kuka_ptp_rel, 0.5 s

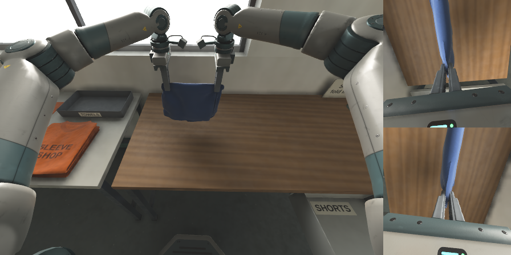R joints 106 19 -99 75 -80 87 -35, 727 -91 1097, 11 0 -99, 99 0 11, 10. L joints 99 24 -85 77 -89 96 -37, 728 137 1096, 10 0 -99, -99 0 -10, 8. Torso joints 719. Base. Head 2 46. Camera 140 5 1444, 69 2 -72, 4 -100 0

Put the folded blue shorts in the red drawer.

R: PTP_REL {A1 -0.06, A2 -0.14, A3 -0.01, A4 -0.25, A5 0.00, A6 0.02, A7 -0.11}
R: GRIP(5.7)
L: PTP_REL {A1 -0.05, A2 -0.01, A3 -0.01, A4 -0.18, A5 -0.01, A6 -0.03, A7 -0.16}
L: GRIP(4.5)
SET_base({forward -86.7, left -97.8, turn_left 0.09})
